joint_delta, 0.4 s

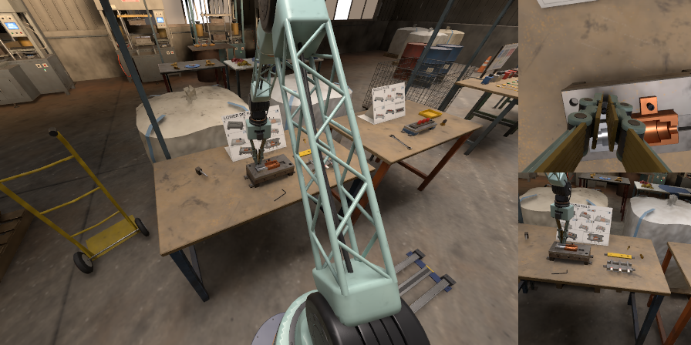R joints 13 45 96 1 38 1, 829 -184 112, 0 1 -100, -25 -97 -1, 7. Torso joints 189. Base. Camera 56 174 775, 67 -32 -67, -43 -90 0

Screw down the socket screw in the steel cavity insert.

R500499501497499604515 B500500500
